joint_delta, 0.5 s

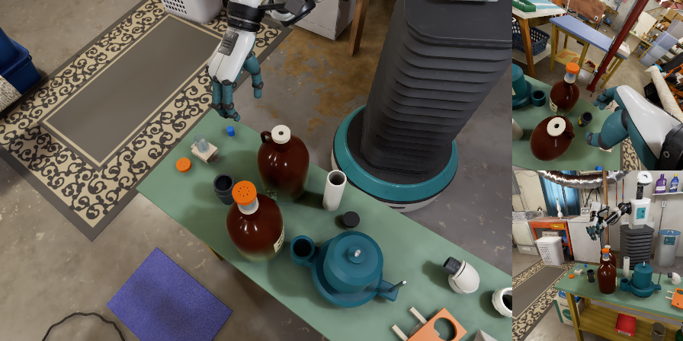R joints 40 54 105 43 -96 41, 525 -485 309, 15 15 -98, 86 -51 5, 55, tips 15 12 124, 24 81 125, 7 82 125, -10 40 66, -22 39 60. Torso joints 293. Base. Camera 923 -320 817, -44 -19 -88, -21 97 -11

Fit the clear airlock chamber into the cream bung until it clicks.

R439536494437533703499t500501500i500500500m500500500r500500500l500500500 B500500500
